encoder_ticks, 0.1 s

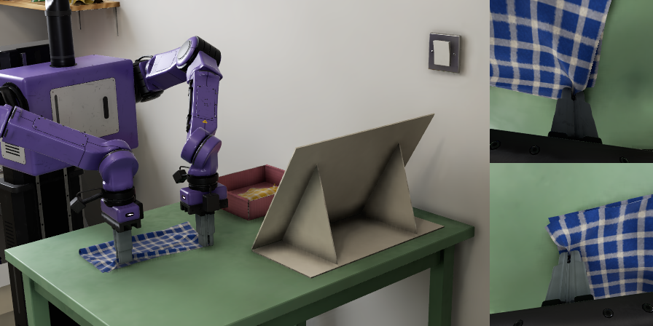R joints 116 42 50 104 -54 -76 -2, 499 -199 18, 1 1 -100, -97 26 0, 2. L joints 113 -6 41 67 -24 -68 49, 563 -18 14, 3 -2 -100, 31 95 -1, 3. Torso joints 664. Base. Camera 1769 -1172 685, -66 70 -28, 74 68 -3
3366,2524,2613,3227,1433,1187,2024,2,3335,1982,2519,2807,1775,1279,2603,3,664,0,0,2048

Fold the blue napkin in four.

3366,2523,2612,3225,1435,1183,2024,0,3334,1981,2514,2806,1772,1278,2603,6,664,0,0,2048
